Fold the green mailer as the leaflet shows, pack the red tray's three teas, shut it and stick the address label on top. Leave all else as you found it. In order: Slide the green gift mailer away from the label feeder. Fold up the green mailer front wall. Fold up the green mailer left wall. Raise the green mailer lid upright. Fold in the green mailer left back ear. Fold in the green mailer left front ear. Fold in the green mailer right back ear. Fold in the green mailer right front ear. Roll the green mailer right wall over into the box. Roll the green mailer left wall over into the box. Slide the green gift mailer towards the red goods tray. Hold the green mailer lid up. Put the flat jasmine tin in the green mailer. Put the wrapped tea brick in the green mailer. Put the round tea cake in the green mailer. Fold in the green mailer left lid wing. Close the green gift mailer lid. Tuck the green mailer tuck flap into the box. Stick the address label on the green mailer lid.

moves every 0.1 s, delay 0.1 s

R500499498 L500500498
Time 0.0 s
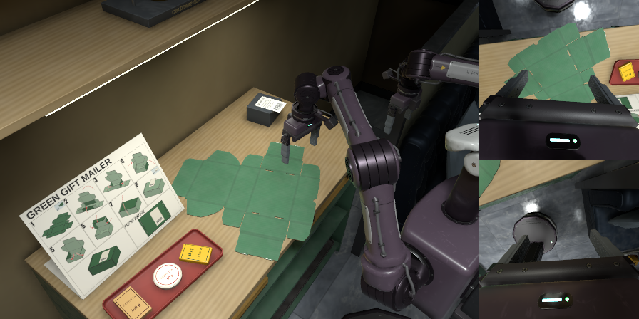C543 R630714526500600500575500566110e693648483 L541699474500600500425500434110e565641400

R500498498 L500499498
R500495499e498496501 L500496498e500497502
R500491499e498492502 L500491498e499492502
R500488498e498488502 L500488498e499489502
R500485498e498485501 L500485499e499486503
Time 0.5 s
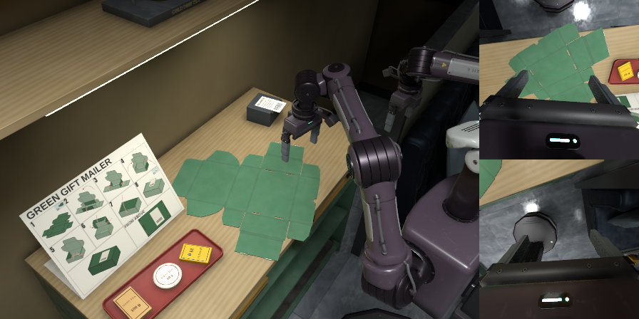C543 R630710526500600500575500566110e693645483 L541695474500600500425500434110e565638400

R500481499e498481501 L500481499e500483503
R500477499e497479501 L500478498e502480503
R500474498e496478499 L500475498e505480504
R500474498e496477499 L500475498e506480505
R500476498e497478500 L500477498e503480504
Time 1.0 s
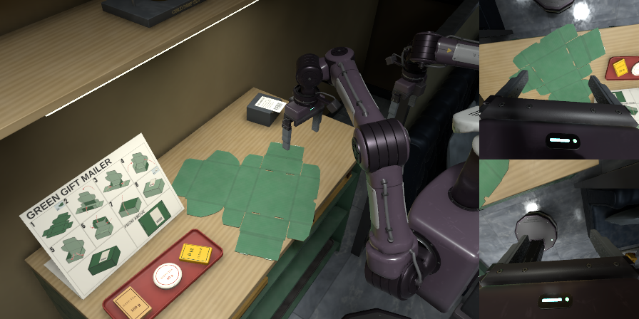C543 R630698526500600500575500566110e692633482 L541683474500600500425500434110e567627401

R500479498e498479501 L500479498e500481502
R500480499e498480502 L500480498e499481502
R500480499e498480502 L500480499e500481503
R500479498e498479501 L500479499e501481503
R500478498e497479500 L500478498e501481503
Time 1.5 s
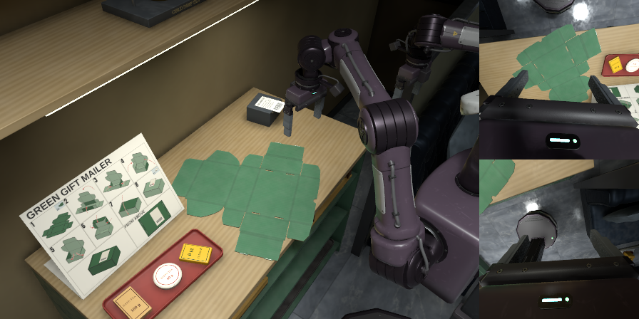C543 R630686526500600500575500566110e692621482 L541671474500600500425500434110e568615401

R500479498e498480501 L500479498e499481502
R500479498e498480502 L500479498e500481502
R500479498e498480502 L500480498e499481503
R500478499e497479501 L500479498e500481503
R500479499e497479501 L500480498e500481502
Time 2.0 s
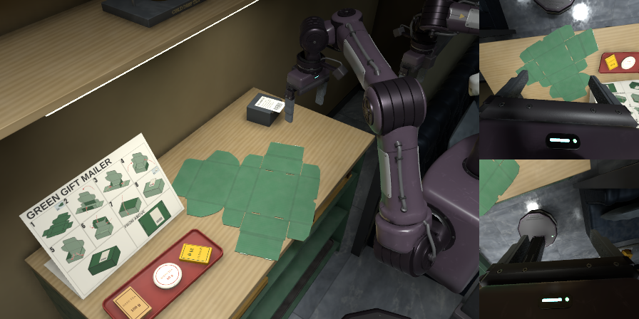C543 R630674526500600500575500566110e692610482 L541660474500600500425500434110e568604401

R500480498e498480502 L500480498e499481502
R500479498e498480502 L500479498e500481503
R500479498e498480502 L500480498e499481503
R500479498e497479501 L500480498e500481503
R500480498e498480501 L500480498e499481502
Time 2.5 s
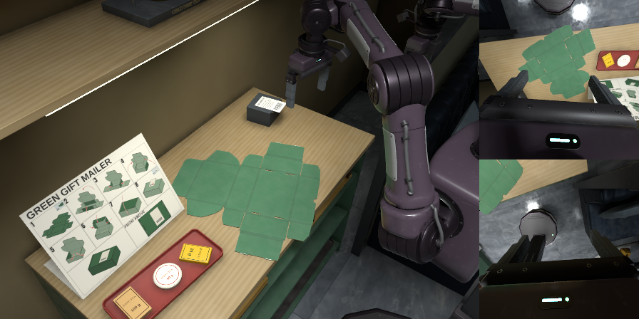C543 R630663526500600500575500566110e692598482 L541648474500600500425500434110e567592401

R500479498e498480501 L500479498e499481502
R500479498e498479501 L500479498e500481503
R500479498e497479501 L500480498e500481503
R500479498e497480502 L500480498e499481502
R500479498e497480502 L500479498e500481503
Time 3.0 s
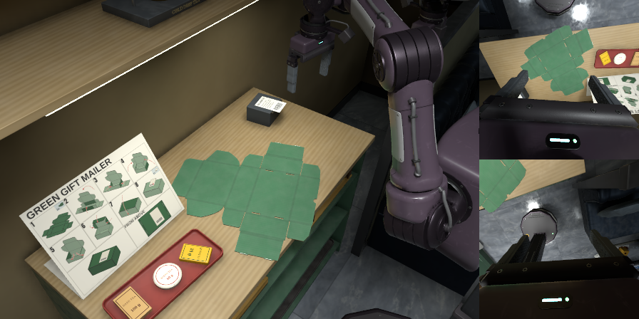C543 R630651526500600500575500566110e692587482 L541636474500600500425500434110e567581401

R500479498e497479502 L500479498e500481503
R500478498e497479501 L500479498e500481503
R500478498e497479501 L500479497e500481503
R500479498e497480502 L500480497e500481503
R500480498e498480502 L500481498e499481502
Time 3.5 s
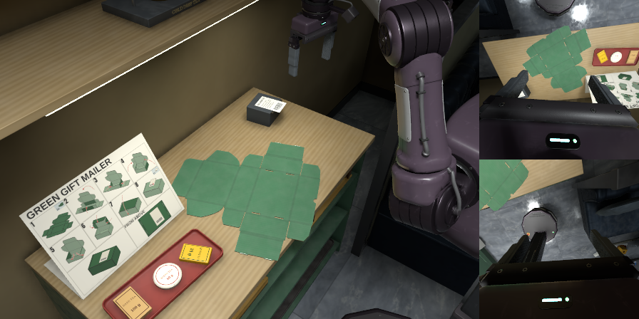C543 R630640526500600500575500566110e692575482 L541625474500600500425500434110e567569401

R500482498e498481503 L500482498e496481502
R500485498e500482504 L500485498e492482500
R500489498e499487503 L500490498e494488501
R500493498e498493502 L500494498e499494503
L500497498
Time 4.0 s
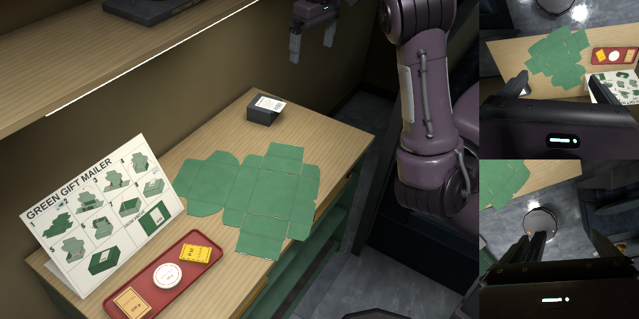C543 R630634526500600500575500566110e693568483 L541619474500600500425500434110e565561400

hold
hold
R500498498
hold
B501500501
B506501510
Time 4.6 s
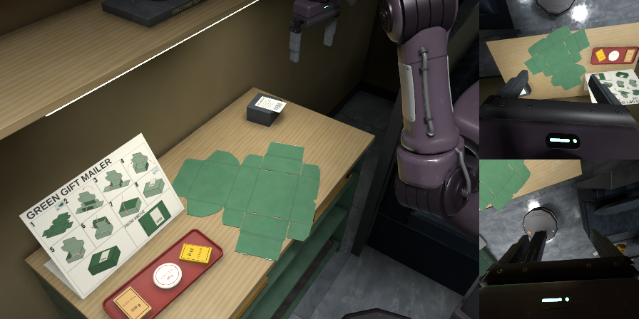C543 R630633526500600500575500566110e693567483 L541618474500600500425500434110e565561400

B515502525
B526503541
B534504554
B538506562
B539506563
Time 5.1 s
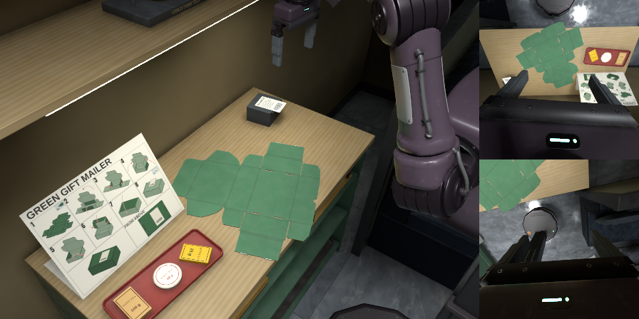C543 R603633532500600500565500576110e665567500 L522618468500600500435499424110e554561398

B536505558
B529504548
B520503534
B510502516
hold
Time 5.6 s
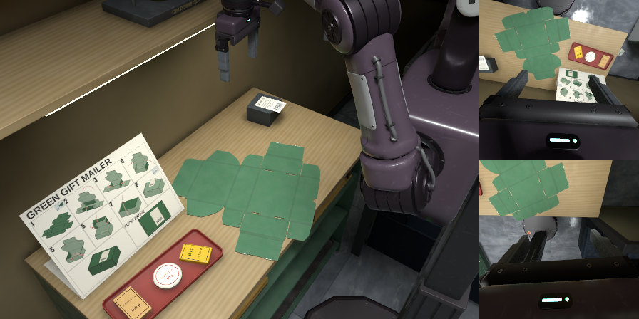C543 R565633533501600500550500587110e640568512 L496618456500600500450500413110e544560392

hold
hold
hold
hold
hold
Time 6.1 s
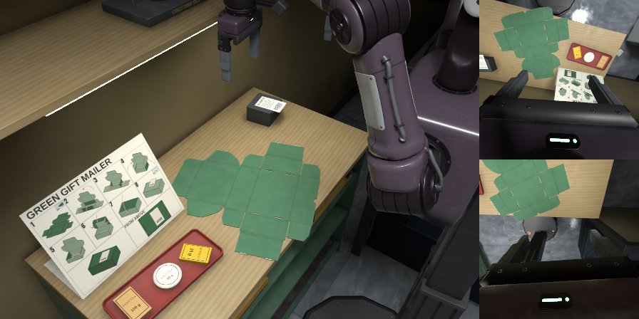C543 R566634534500600500550500587110e639567512 L497618456500600499450500413110e544561394

hold
hold
hold
R513507523500498506460e517507504 L504526501500508503460e478505486
R522517547499496512460e536516507 L504553506500516506460e462511475
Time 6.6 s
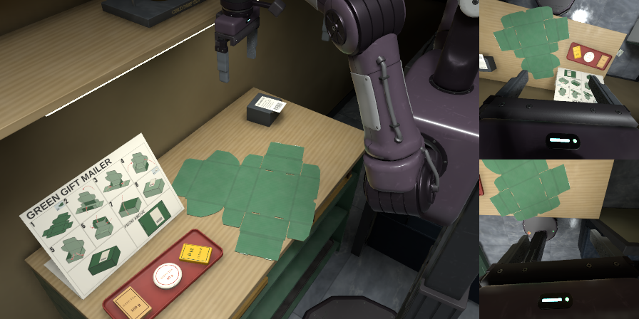C543 R566634535499600500549501587110e642569513 L498620456499600499449499414110e541561390

R524523552499495515460e540524511 L505559509501519507460
R523528549500494515500e537531516 L506558510501519508460
R521538544500493514500e533538520 L507559509500519508460e471518500
R516547536500491513460e527541520 L507558508500519507460e468524506
R507554525501489513460e521541519 L505558508501519507460
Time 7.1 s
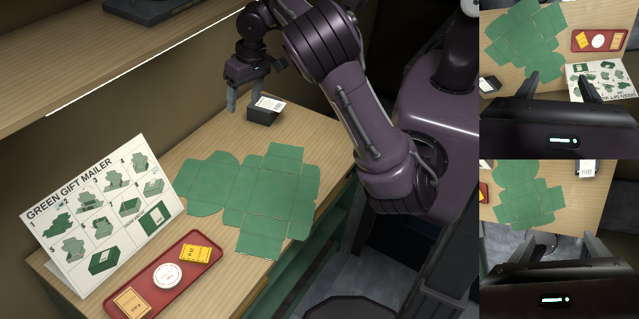C543 R579651562472596495537515592073e662587521 L501653461486599501422489438060e523571386

R497558515502488512460 L505559507501519507460
R488560505502487511460 L506558507500519507461
R482560497503485510463 L506558507500519507500
R476558490504484509500 L506558508501519508500e492521528
R471555484504484508500 L506559508501519508500e495522532
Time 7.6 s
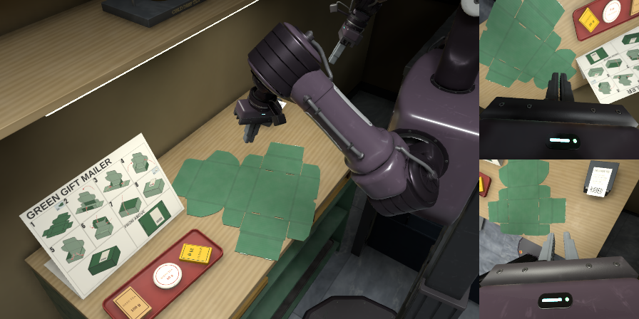C543 R573684567455588488508518598001e665607531 L504686467474596509407478470000e515582397

R467551478505483507500 L506558508500518507500
R463547472507482507500 L506558508500518507500e487541528
R462543468508481506500 L506558509500519508500e478556519
R462539465509480506500 L505558508500519508500e477564512
R461537461511478505500 L505558508501519507500e481568507
